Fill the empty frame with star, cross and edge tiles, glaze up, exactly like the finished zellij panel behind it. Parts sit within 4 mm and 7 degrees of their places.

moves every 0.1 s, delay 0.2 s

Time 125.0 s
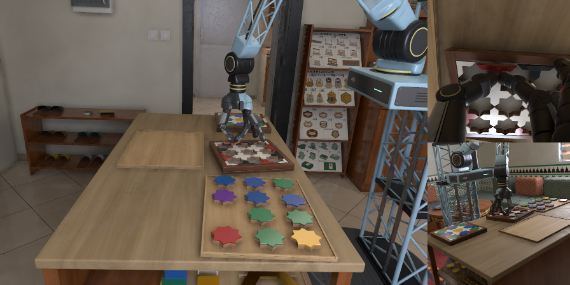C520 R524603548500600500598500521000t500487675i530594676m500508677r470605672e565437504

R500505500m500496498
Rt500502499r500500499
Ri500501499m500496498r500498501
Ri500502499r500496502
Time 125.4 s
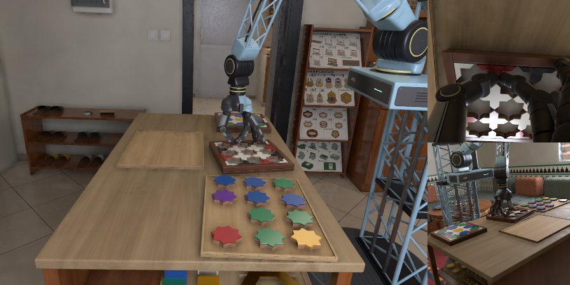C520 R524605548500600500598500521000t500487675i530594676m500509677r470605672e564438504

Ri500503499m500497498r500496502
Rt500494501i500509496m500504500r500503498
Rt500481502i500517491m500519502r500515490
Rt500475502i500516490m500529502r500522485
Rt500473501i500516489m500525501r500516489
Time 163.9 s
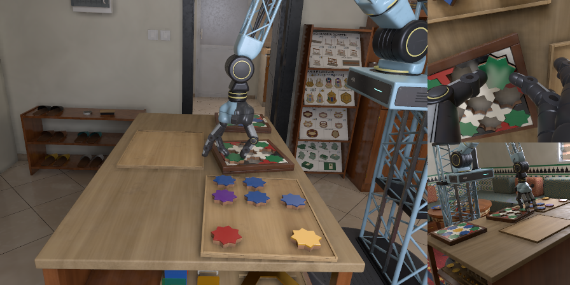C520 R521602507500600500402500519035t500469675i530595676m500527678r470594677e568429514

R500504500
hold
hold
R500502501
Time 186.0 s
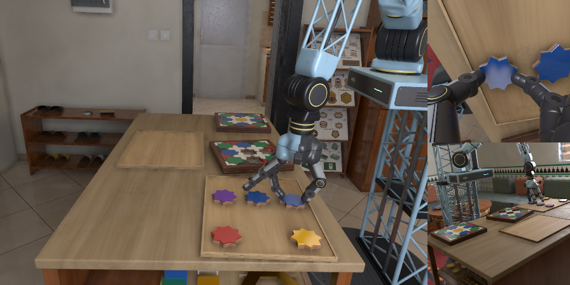C520 R557607445500600500405501532041t500466676i530622660m500530677r470619662e594432468

Rt500506499i500502498m500491498r500501499
R501501500t500506499m500490498
R501501500t500506498i500499501m500489497r500501499
R501500500t500506498i500496503m500488497
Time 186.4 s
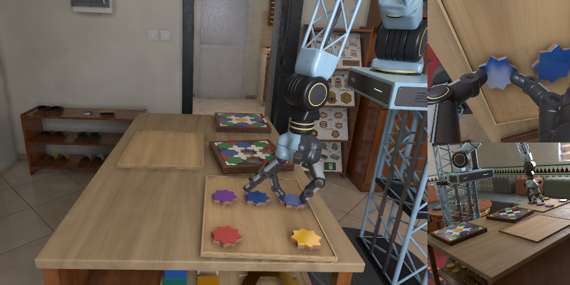C520 R557606445500600499405501532036t500470675i530619662m500529677r470617663e594431468

R500498501
R500494501t500508498i500498502m500486496r500502498
R500489501i500497502m500485495r500502499
R500485505500499501500t500510497m500484495
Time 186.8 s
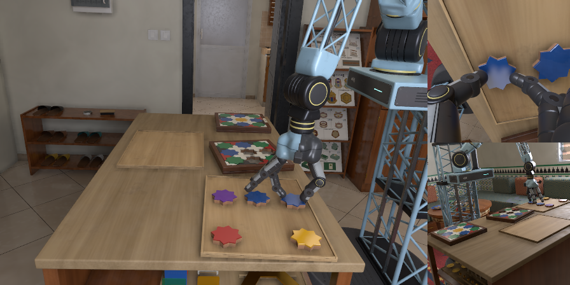C520 R557606445501600500405501532035t500470675i530616665m500528678r470615665e594431468

R499483512m500483495r500502498
R499485524501499500500t500511497i500497502m500482494
R498488534501498499500t500512496i500496503m500481493r500497502
R499493544500498499500t500513496i500495503m500480493r500494504
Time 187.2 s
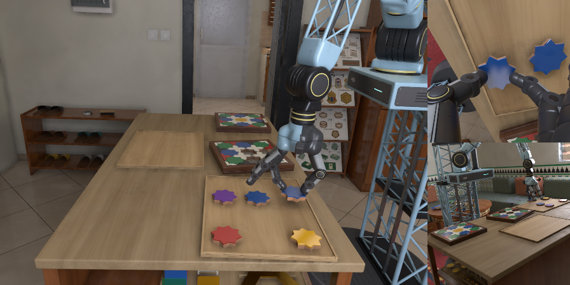C520 R557600448500600500405500531035t500470675i530613667m500528678r470615665e597426471

R498496549500498500500m500479492r500493505
R498498552500498500500t500515495i500497502m500478491r500494504
R498499551500498500500i500496502m500476491r500495503
R497499552500498499500
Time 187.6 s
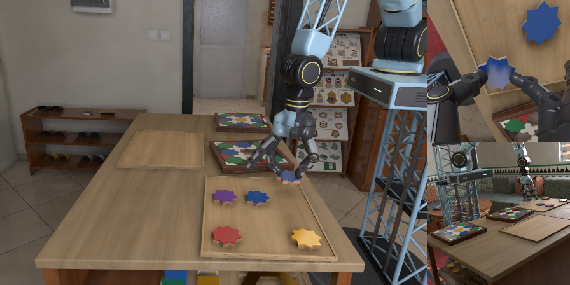C520 R556596465500600500404500529035t500470675i530607670m500528678r470610668e594420482

R497499552501498499500t500517494i500496502m500474490r500496502
R498499552501498500500t500518494i500496502m500473489r500495503
R499499551500498500500i500495502m500472489r500495503
R498499552500498500500t500519493i500495502m500471488r500495503
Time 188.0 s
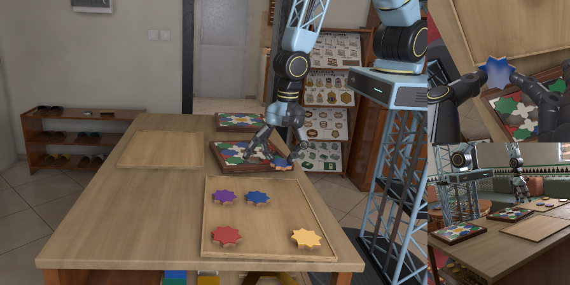C520 R555595486500600500403500526035t500470675i530603672m500527678r470605671e588417497

R497499552
R498501551500498500500t500520493i500497502m500469487r500497501
R498503551
R498506547501498500500r500498501
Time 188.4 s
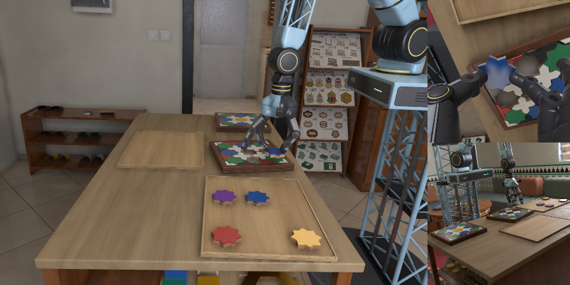C520 R554594508500600500403500523035t500470675i530598674m500527678r470600674e583415513

R498509540501498500500i500498501r500497501
R499513527
R499514518500499500500
R500509508
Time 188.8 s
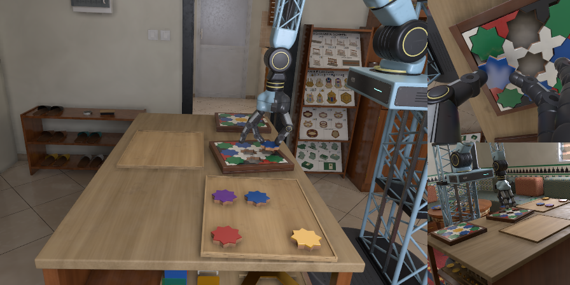C520 R553596527500600500402500520035t500470675i530596676m500527678r470597676e578416528

R500504502
hold
hold
R499501499
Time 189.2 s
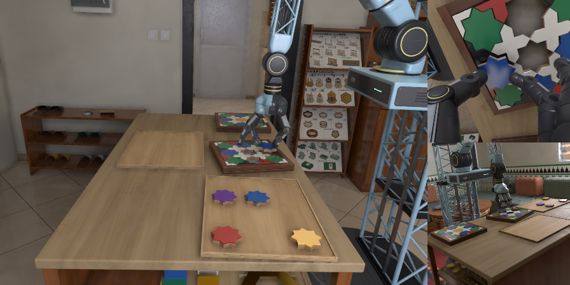C520 R553600532500600500402500519035t500470675i530595676m500527678r470595676e574419532

R498502499500501500500
R498504499
R499505500
R500506500
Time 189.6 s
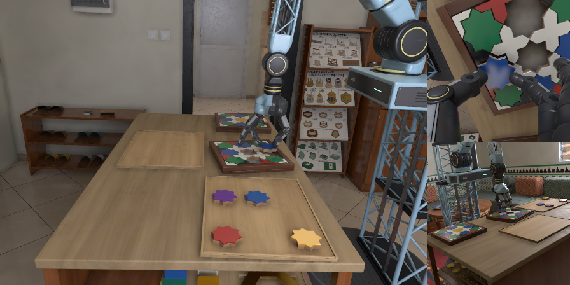C520 R552600532500600500402500519035t500470675i530595676m500527678r470595676e574419532

R501506500
R500507500
R500507500
R500506500
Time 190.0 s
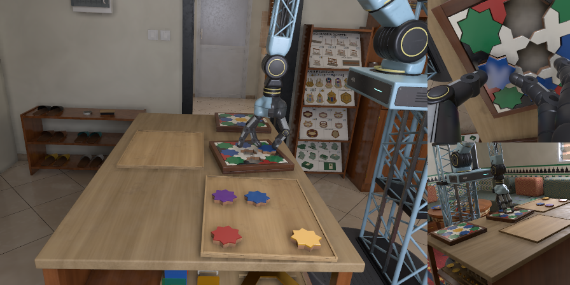C520 R552602531500600500402500520035t500470675i530595676m500527678r470595676e572421532

R501505500
hold
hold
hold
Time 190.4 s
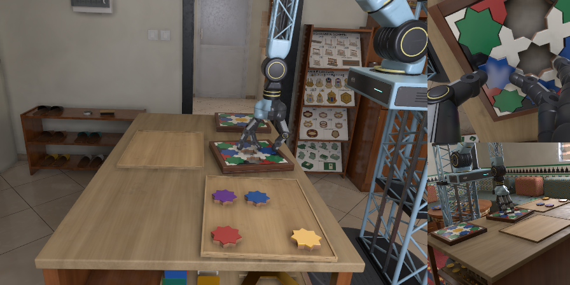C520 R552605531500600500402500520035t500470675i530595676m500527678r470595676e571423532

Rt500518494i500503499m500473489r500503499
Rt500506497i500514492m500488495r500514493
R500501501t500494500i500517491m500505500r500517491
Rt500489501i500520487m500512501r500520487
R500501500t500488501i500516489m500514501r500516489
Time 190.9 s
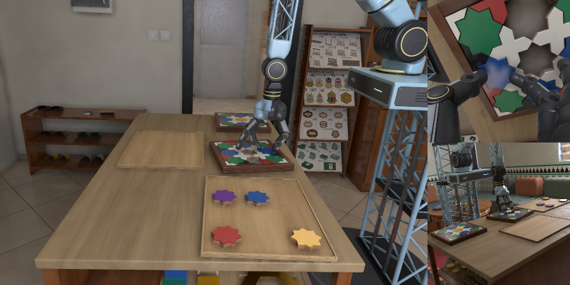C520 R552605531500600500402500520035t500469675i530603672m500527677r470603672e571423532

Rt500492501i500511491m500510501r500513490
Ri500507494m500506500
Rt500499500
Ri500502498
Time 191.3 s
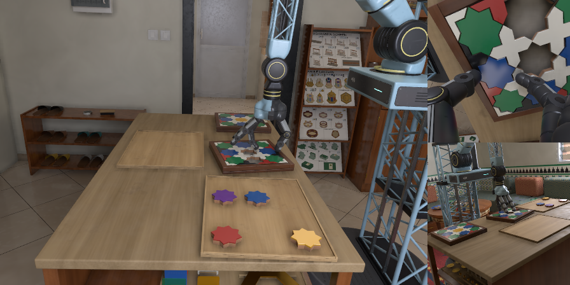C520 R552604531500600500402500520056t500459676i530622659m500538678r470623659e571423532

R500500500
R500497500
R500493500m500500501
R499489498500499500500m500499501
R498486493500498500500m500498500
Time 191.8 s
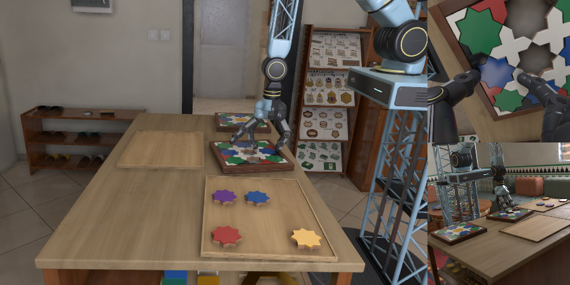C520 R552604531500600500402500520059t500458676i530624657m500541678r470624657e571422532

R496486483500497500500
R493489471500495500500
R490493461500494500500
R489498454500493500500
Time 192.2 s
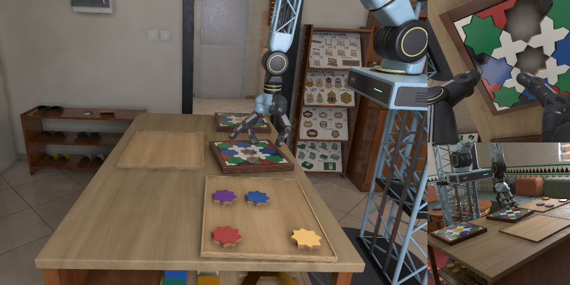C520 R551598528500600500402500517058t500458676i530625657m500540678r470624657e576417529

R489501451500493499500
R488502450500493500500
R487502450500493500500
R488502450500493500500
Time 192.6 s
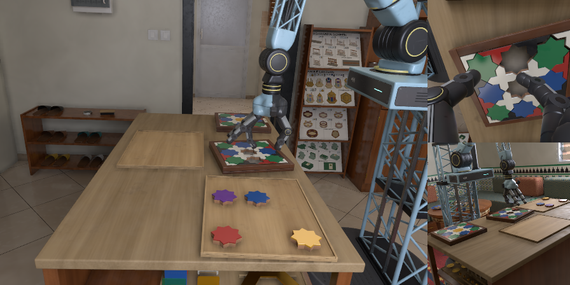C520 R547596510500600500400500508058t500458676i530625657m500540678r470624657e579417516

R488503450499493500500
R488503450499493500500
R488503450499493500500
R488502450500493501500
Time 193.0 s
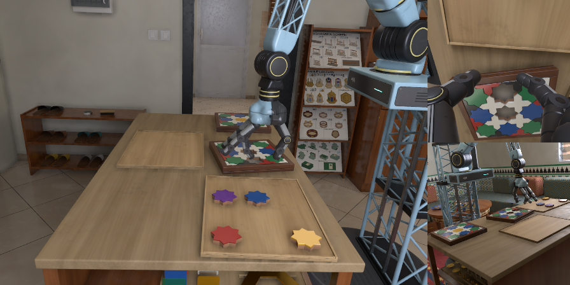C520 R542597489500600500400501498058t500458676i530625657m500540678r470624657e580421502

R488504450500493501500
R488505450500493501500
R488508453499493500500
R489510457499493500500
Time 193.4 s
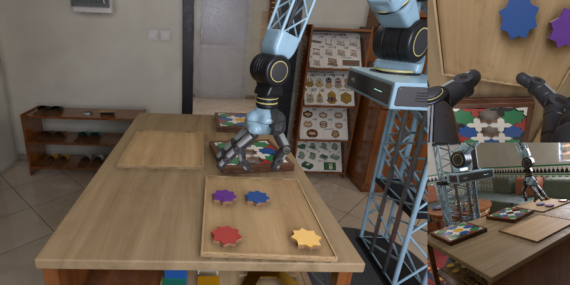C520 R537597468500600501401500488058t500458676i530625657m500540678r470624657e582425491

R492513467499494500500
R495515478499496501500
R498512488
R499507496
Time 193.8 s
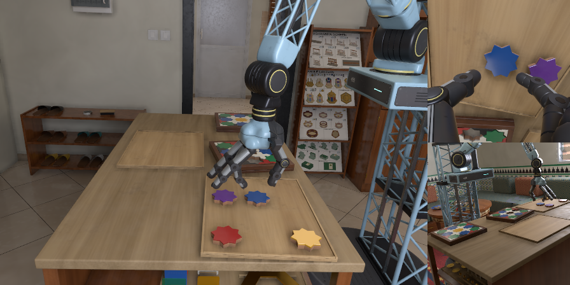C520 R533601450501600500402501478058t500458676i530625657m500540678r470624657e580433481

hold
R500501501500500500500
hold
hold
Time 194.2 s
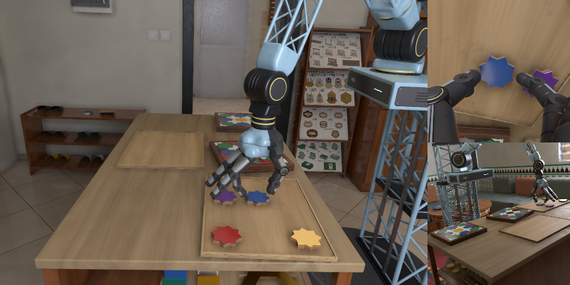C520 R532604447500600500403500477058t500458676i530625657m500540678r470624657e579436479

R500505501t500504500m500497500
R500509502t500507500m500493500
R500509502t500510500m500490500
R500505501t500512500m500489500
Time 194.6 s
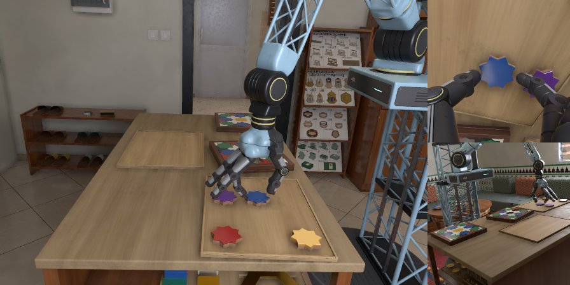C520 R532605447500600500403500476057t500459676i530625657m500539678r470624657e579436479

Rt500502499i500499501m500497499
Rt500503498i500497503m500495498r500498501
Ri500495504r500497502
Rt500508498i500495505m500491498r500497502
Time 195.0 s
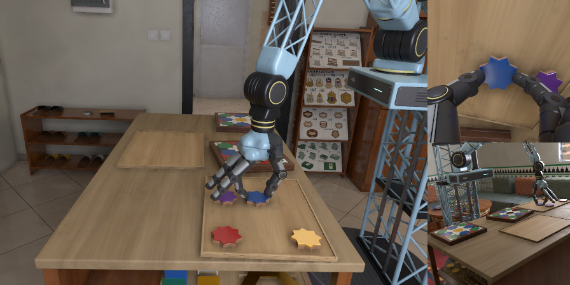C520 R532607447500600500403500476044t500466677i530624657m500532679r470624657e578437479

Ri500496503r500496503
Ri500497502r500496503
Rt500504500r500497503
R500502501t500504500i500499501m500492499r500498502
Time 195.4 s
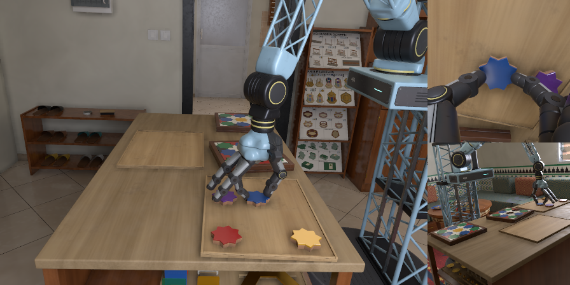C520 R532607447500600500403500476038t500468675i530619662m500530677r470620660e578437479

Ri500498502m500491498r500497502
R501501500t500505499i500497502m500490498r500497502
R501500500i500497502m500489497r500497502
R501499500t500506499i500497502m500488497r500498502
R500494501t500507498i500497502m500487496r500496503
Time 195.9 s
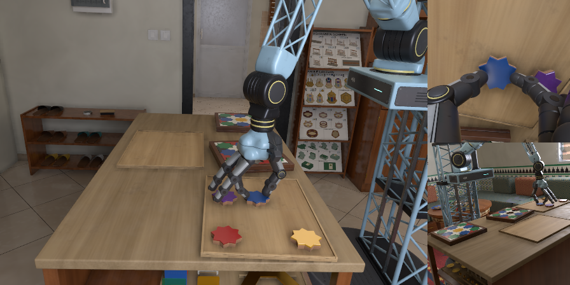C520 R532606447500600500403500477035t500470675i530616664m500528678r470615664e578437479

R500489501500499500500t500509498i500495503m500487496r500495503
R500485505t500510497i500494504m500486495r500495503
R501483511500498500500i500494504m500484495r500494503
R503485523500496500500t500511497i500495503r500495503
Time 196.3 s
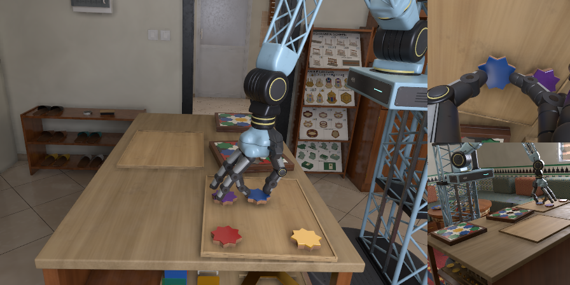C520 R532604448500600500403500476035t500469675i530611667m500527678r470611667e579435480

R504487533500494500500t500512496m500482494
R504492542500493500500t500513496m500481493
R504495547500493500500m500480493
R506498550500493499500t500514495i500499501m500479492r500499501
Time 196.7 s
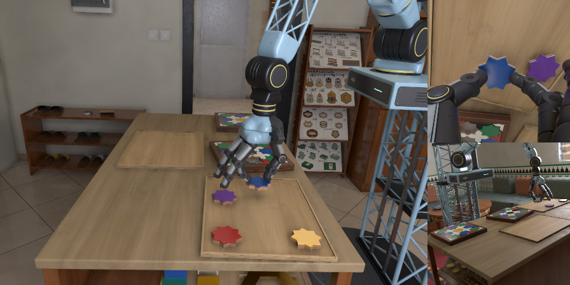C520 R533597456500600500404500471035t500469675i530605671m500527678r470605671e581429487

R506498550500493499500t500515495m500478492r500498501
R506498549500493499500t500516495i500498501m500476491
R505498549500493500500i500497501m500475491r500498501
R505500549500493500500t500517494i500497501m500474490r500498501
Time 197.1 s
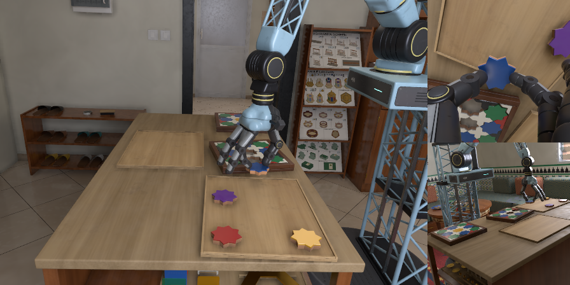C520 R535595476500600500408500461035t500470675i530604672m500527678r470604672e579423500

R505502549501493500500
R505505545501493499500t500519494i500498502m500472489r500497502
R504509538501493499500t500520493i500497502m500471488r500497502
R503512527500495500500i500496502m500470488r500496502
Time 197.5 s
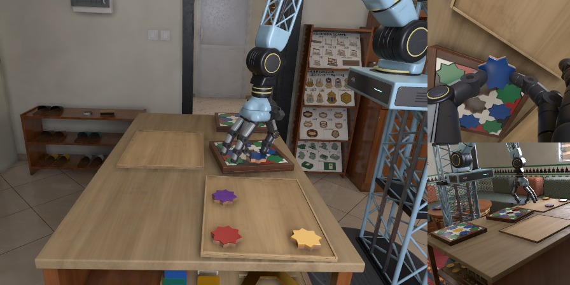C520 R537595497500600500413500451035t500470675i530601673m500527678r470602673e577420514

R502514516500497500500t500521493m500469487r500496502
R501509508i500497501
hold
hold
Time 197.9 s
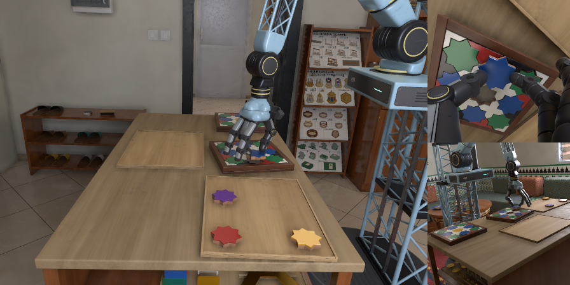C520 R539599509500600500417500445035t500470675i530597675m500527678r470598675e573422522

Ri500499501r500498501
hold
R499502500500501500500
R498502501500502500500
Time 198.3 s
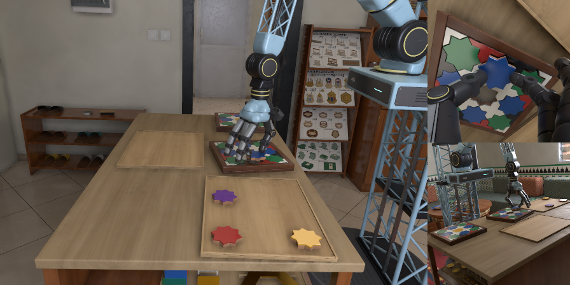C520 R539600510500600500417500444035t500470675i530595676m500527678r470596676e572422522

R498503501
R499504501
R500506500
R500507500
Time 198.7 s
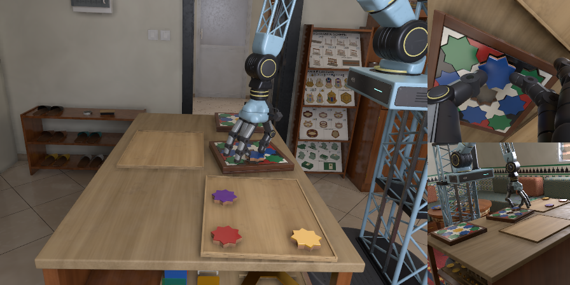C520 R538600510500600500416500446035t500470675i530595676m500527678r470595676e572423522

R500507500
R501507500
R501506500500499500500
R500505501
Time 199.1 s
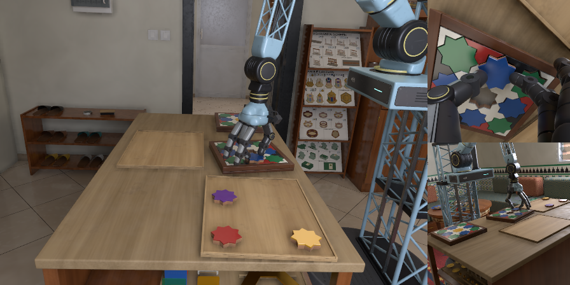C520 R538603510500600500416500446035t500470675i530595676m500527678r470595677e570425522

hold
hold
hold
Rt500520493
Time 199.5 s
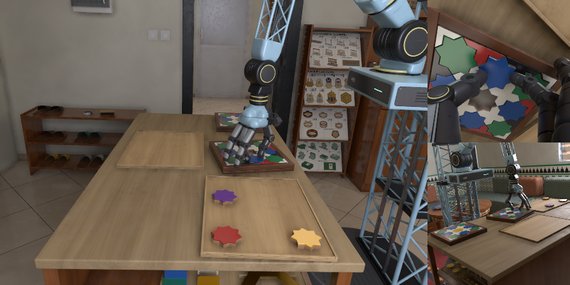C520 R538604510500600500416500445035t500470675i530595677m500527678r470595677e569426521

Rt500513495i500508496m500479492r500508496
Rt500500499i500517491m500497498r500517491
Rt500490500i500528482m500510500r500528482
Rt500488501m500513501
Ri500510492m500513502r500512491
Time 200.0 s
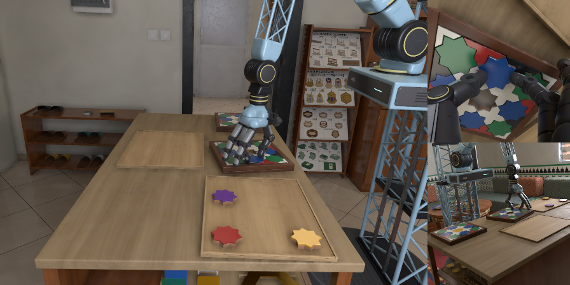C520 R538604510500600500416500445035t500469675i530603673m500527677r470602673e569426521

Rt500495501i500505496m500506501r500505495
Ri500504496m500504500r500502498
Ri500503497r500503497
R500500500r500505496
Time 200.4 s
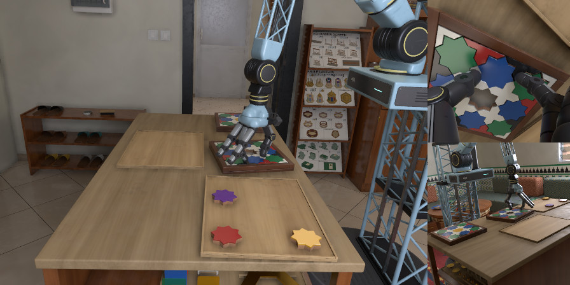C520 R538604510500600500416500445056t500459676i530621660m500538678r470622659e569426521

R500498500
R500495500m500500501r500502498
R501492499m500499500
R501488494
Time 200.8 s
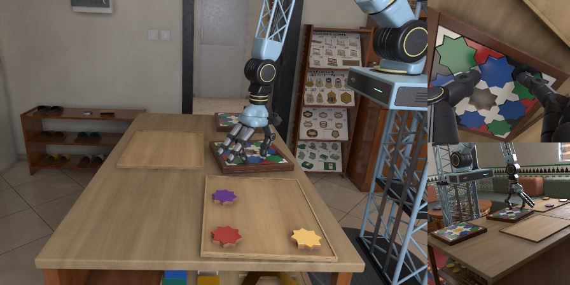C520 R538604510500600500416500445059t500458676i530624657m500541678r470624657e569425521

R502486487500501500500
R504487474
R506490462500502500500
R507495451500503500500
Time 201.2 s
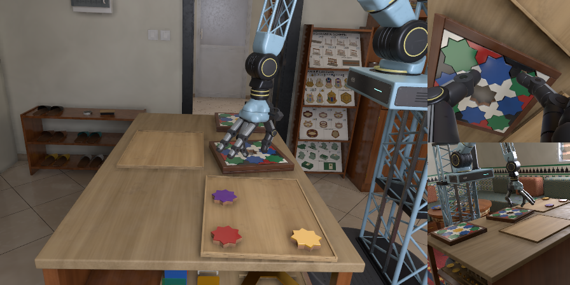C520 R538599507500600500416500446058t500458676i530624657m500540678r470624657e573422521

R508499446
R509502444500502500500
R508502443500502500500
R509502443500502500500
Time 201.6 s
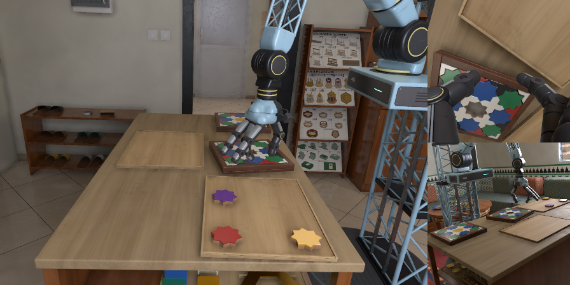C520 R541596489500600500414500448058t500458676i530624657m500540678r470624657e578420508

R508502442500502500500
R509503443499502500500
R509503443499503500500
R508502444
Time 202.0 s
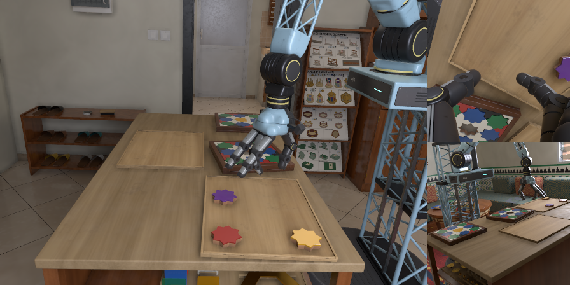C520 R545596465500600501413501451058t500458676i530624657m500540678r470624657e584423492

R508502443500502501500
R508503443500502501500
R509503443500502500500
R509504444499502500500
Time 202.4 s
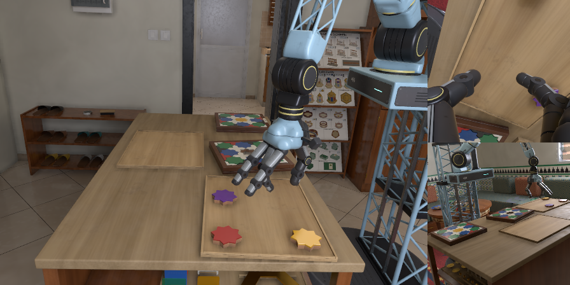C520 R549597441500600500411500454058t500458676i530624657m500540678r470624657e589427478

R508505444499503500500
R508509449
R507512456500502501500
R505515469499502501500
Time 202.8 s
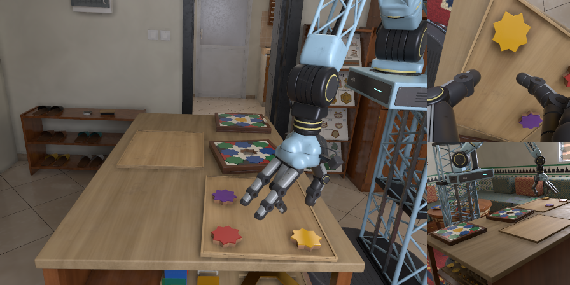C520 R552598417501600500409501458058t500458676i530624657m500540678r470624657e595434464

R503514481
R501509492
R500504498
hold
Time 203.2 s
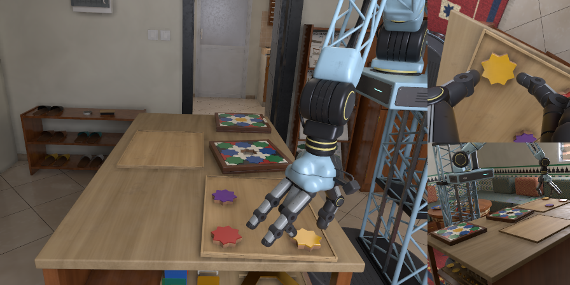C520 R555603403500600501408500460058t500458676i530624657m500540678r470624657e597442455

hold
hold
hold
R499505502t500504499m500497500
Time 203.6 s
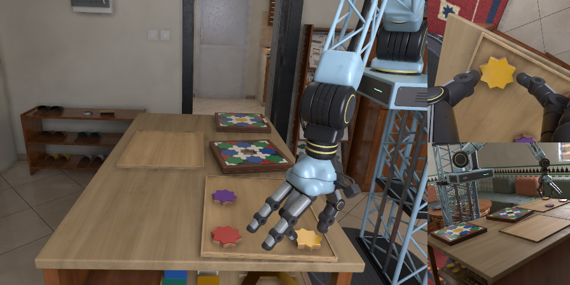C520 R555604402500600500408500460058t500458676i530624657m500540678r470624657e597443455

R498509503t500508499m500493500
R498508502t500511499m500490500
R499504501t500512500m500489500
R500502500t500501500m500498500
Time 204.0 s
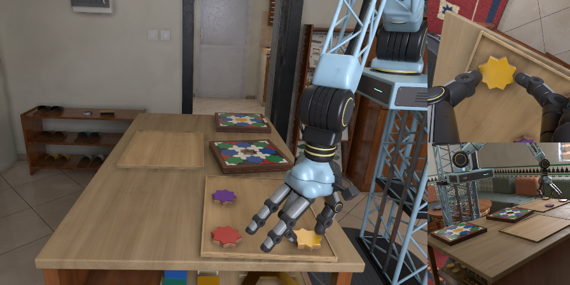C520 R554606403500600500408500460050t500463676i530624657m500535678r470624657e596444455

Rt500501499i500497503m500496498r500497503
Rt500505499i500495504m500491498r500495504
Ri500495504
Rt500506499m500492499
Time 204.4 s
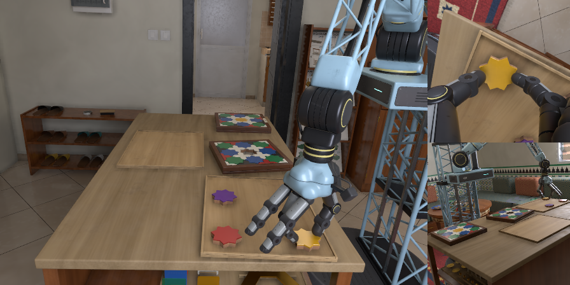C520 R554607403500600500408500460040t500467675i530623658m500530677r470623658e596444455

Rt500505499i500497503m500491498r500496503
Rt500505499i500496503m500490498r500496503
R501502501t500505499m500489497r500495504
Rt500506499i500499501m500488497
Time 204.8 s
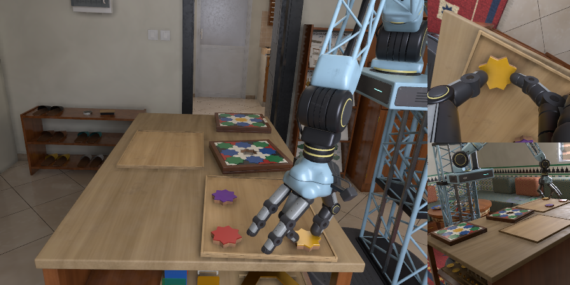C520 R554606403500600500408500460035t500470675i530619662m500529678r470618662e596444455

R501501501t500507498i500497502m500487496r500497502
R501500501t500508498m500486496r500497502
R501498500i500499501m500485495r500497502
R500493500t500509498i500497502m500483495r500497502
